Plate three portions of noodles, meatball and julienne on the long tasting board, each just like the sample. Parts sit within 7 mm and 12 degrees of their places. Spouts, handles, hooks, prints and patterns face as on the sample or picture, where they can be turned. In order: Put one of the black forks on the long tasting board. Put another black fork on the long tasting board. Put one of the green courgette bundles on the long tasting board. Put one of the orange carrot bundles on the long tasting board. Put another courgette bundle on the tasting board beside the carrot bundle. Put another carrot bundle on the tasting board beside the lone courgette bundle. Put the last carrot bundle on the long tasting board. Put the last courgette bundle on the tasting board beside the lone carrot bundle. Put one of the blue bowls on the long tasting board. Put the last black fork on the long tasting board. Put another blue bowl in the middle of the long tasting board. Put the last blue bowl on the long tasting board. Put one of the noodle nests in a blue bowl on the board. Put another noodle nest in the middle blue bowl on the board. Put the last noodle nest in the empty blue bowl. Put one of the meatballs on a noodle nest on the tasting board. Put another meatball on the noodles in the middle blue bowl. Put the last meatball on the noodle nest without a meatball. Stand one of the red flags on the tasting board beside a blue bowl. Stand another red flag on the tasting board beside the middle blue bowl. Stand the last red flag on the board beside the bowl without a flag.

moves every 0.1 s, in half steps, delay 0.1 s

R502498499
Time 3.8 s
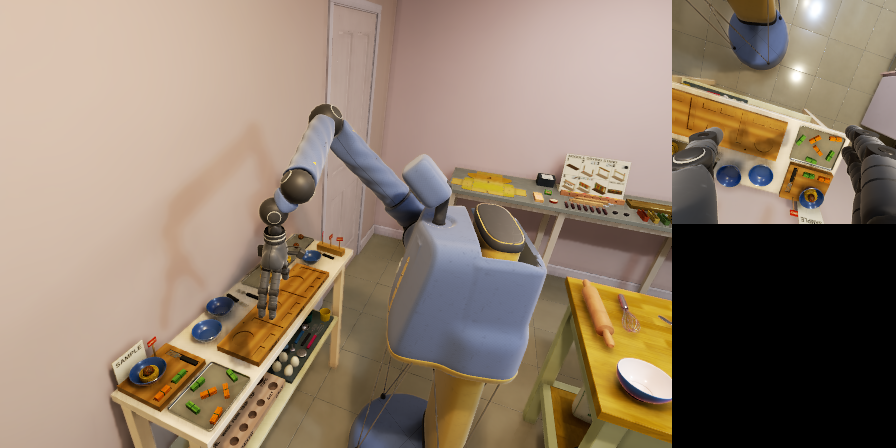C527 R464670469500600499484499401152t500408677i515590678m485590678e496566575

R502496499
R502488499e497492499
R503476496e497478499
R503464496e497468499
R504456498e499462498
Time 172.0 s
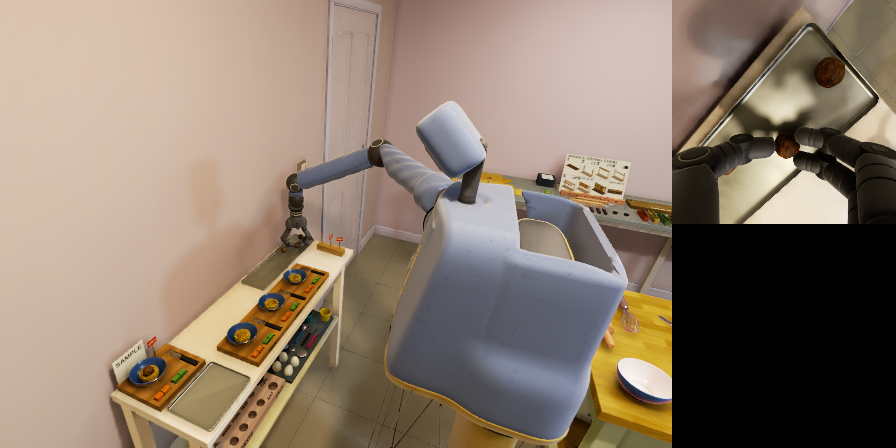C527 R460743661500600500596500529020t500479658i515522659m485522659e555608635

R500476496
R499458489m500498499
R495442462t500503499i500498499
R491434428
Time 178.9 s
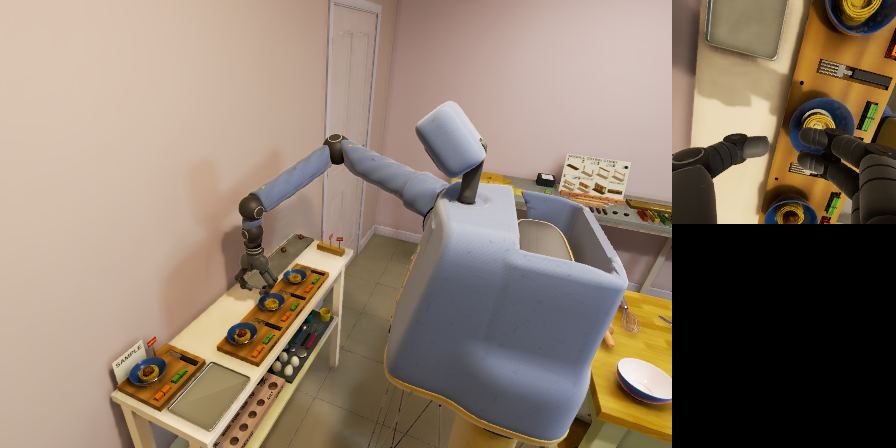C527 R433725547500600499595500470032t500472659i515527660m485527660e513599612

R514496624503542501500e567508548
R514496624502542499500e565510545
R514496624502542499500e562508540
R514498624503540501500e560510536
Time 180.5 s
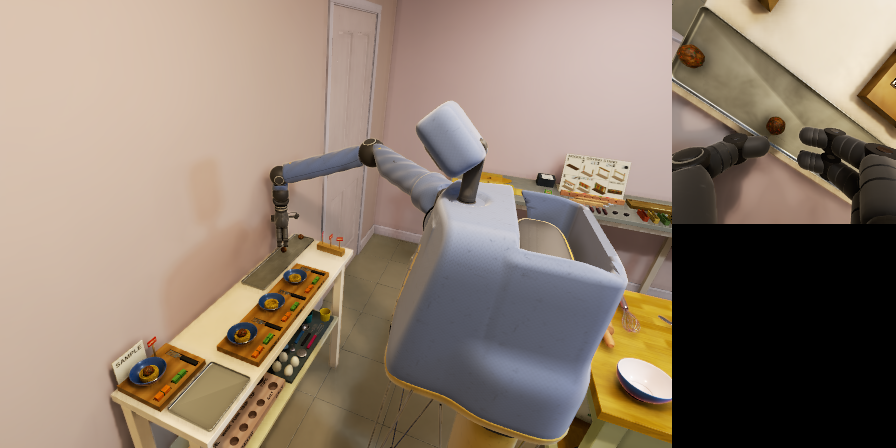C527 R445732648501600499513499401032t500472659i515527660m485527660e545609631

R502510499
R502504495
R500500496501500502500
R501498497
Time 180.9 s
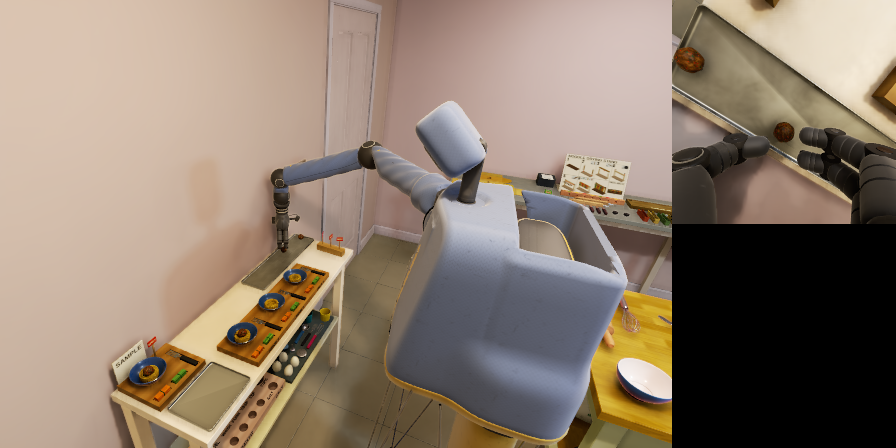C527 R445735649500600500513500401032t500472659i515527660m485527660e545610631

hold
hold
hold
R503508496
R505520497
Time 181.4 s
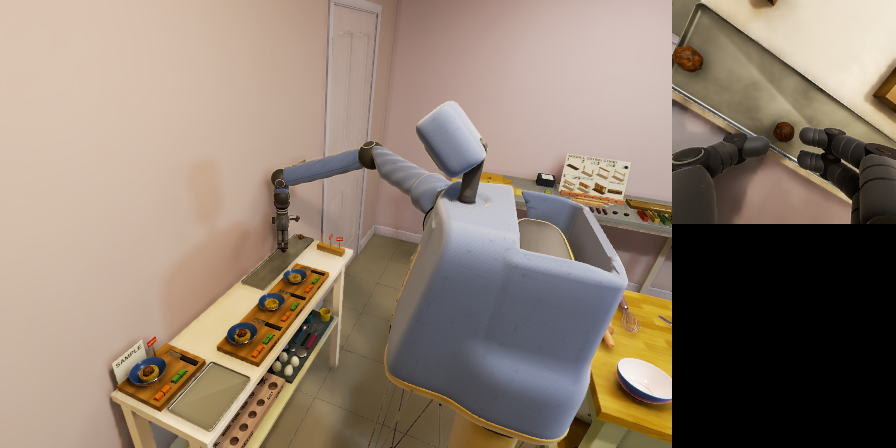C527 R444735649500600500513500401032t500472659i515527660m485527660e545611631

R505526497
R504524498
R503520496
R503514496
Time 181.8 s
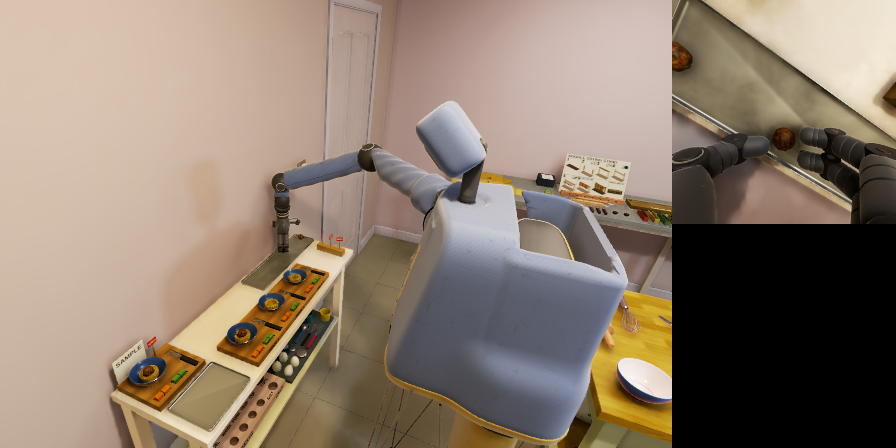C527 R445742649500600500513500401032t500472659i515527660m485527660e544614631

R501506497
hold
hold
Rt500506500i500496500m500496500
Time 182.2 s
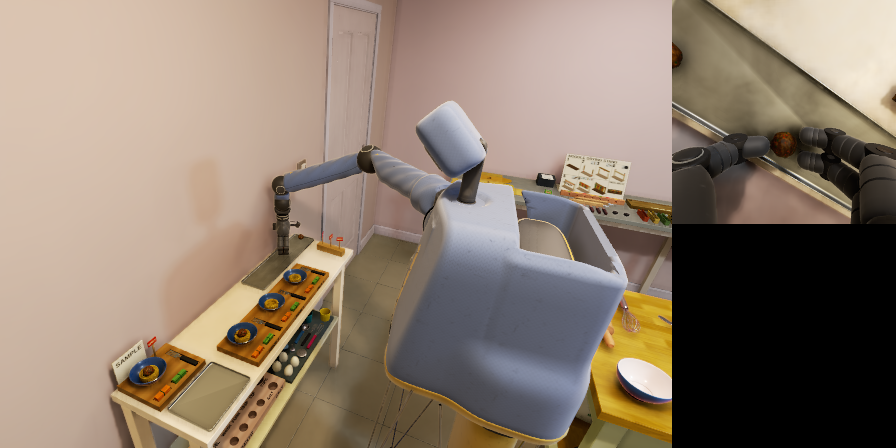C527 R445743649500600500513500401032t500472659i515527660m485527660e544614631

Rt500512500i500488500m500488500
Rm500488500
Rt500500499i500500499m500500499
Rt500501497i500501498m500502498
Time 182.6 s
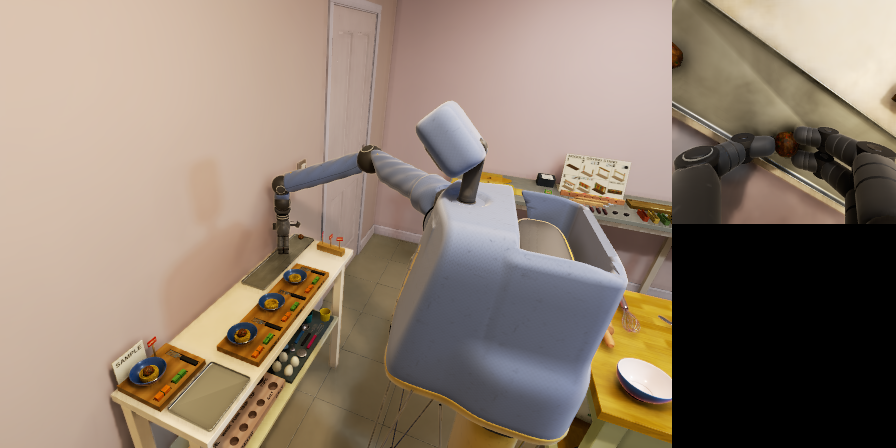C527 R445743649500600500513500401019t500479660i515520661m485520661e544614631

hold
Rt500503498i500498499m500498499
hold
Rt500502500
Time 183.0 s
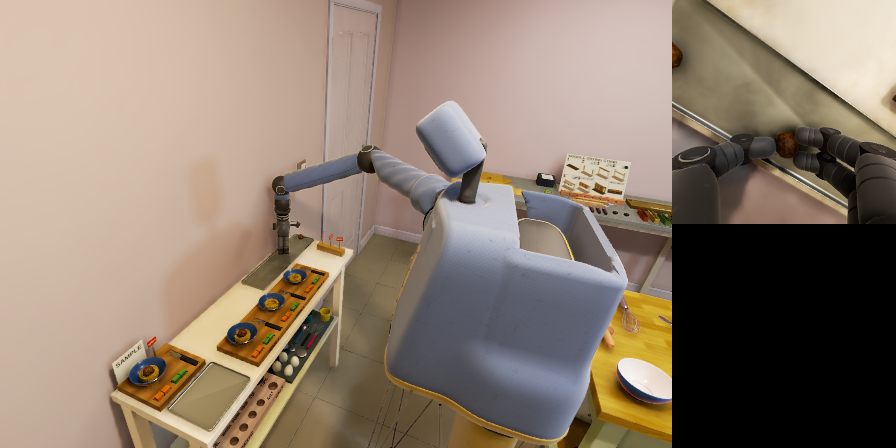C527 R445743649500600500513500401019t500479657i515521659m485521659e544614631

hold
hold
R501478497i500498499
R502456490
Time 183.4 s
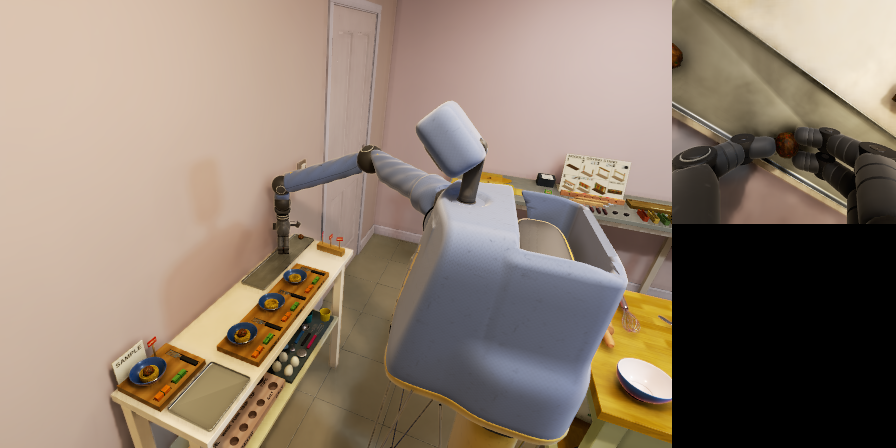C527 R445742649500600500513500401019t500480658i515521659m485521659e545614631

R502434465t500502499
R503428437e508466502
R503436408i500498500e502468499
R504454384
